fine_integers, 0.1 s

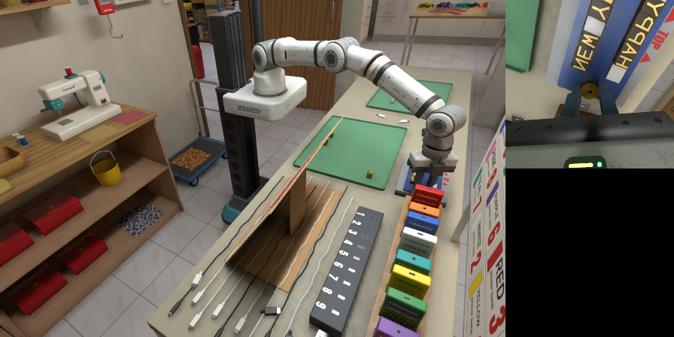R 755 -297 40, 1 -1 -100, 89 45 0, 25. Base. Camera 706 -1102 642, -47 65 -59, 84 53 -9
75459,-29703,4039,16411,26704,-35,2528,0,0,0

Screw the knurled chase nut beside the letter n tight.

75400,-29730,4004,22710,21615,-65,1726,7,1,0
